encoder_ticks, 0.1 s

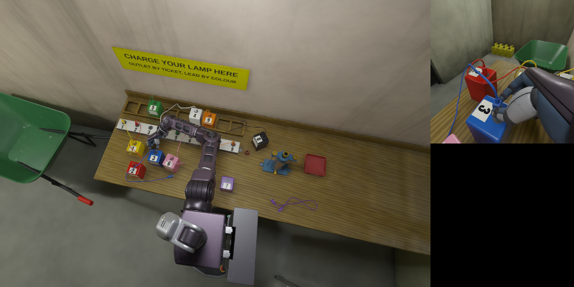R joints -11 61 12 74 114 -64 -25, 392 -420 145, -3 64 -77, 100 5 0, 2, tips 12 29 104, 13 49 105, 5 37 53, -9 36 47, -18 35 43. Torso joints 813. Base. Camera -21 -8 1387, 6 -37 -93, -99 -13 -1
1919,2737,2187,2895,3341,1322,1766,2,12,29,104,13,49,105,5,37,53,-9,36,47,-18,35,43,813,0,0,2048

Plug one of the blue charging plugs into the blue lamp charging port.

1918,2738,2189,2896,3342,1322,1766,0,15,47,97,17,30,97,5,37,53,-9,36,47,-18,34,43,813,0,0,2048
